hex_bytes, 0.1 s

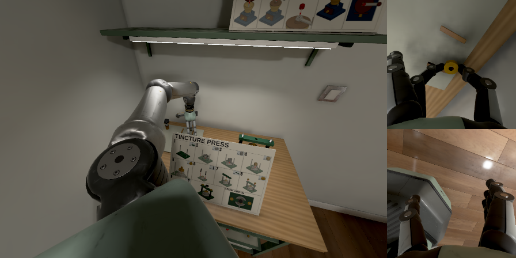R 201 1122 -374, 14 99 -6, 12 -8 -99, 126, tips 0 -75 145, 23 74 147, 0 74 147, -23 74 147. L -24 611 729, 1 100 0, -16 0 99, 24, tips 0 21 144, 23 -94 136, 0 -20 146, -23 -95 136. Base. Head 58 41. Camera 1498, 0 65 76, 100 0 0

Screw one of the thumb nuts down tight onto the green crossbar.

80080080080080080000080080080080080080080080080080080080078A7B97B87F87D3752EE580080080080081780C800800800800800800800800800800800
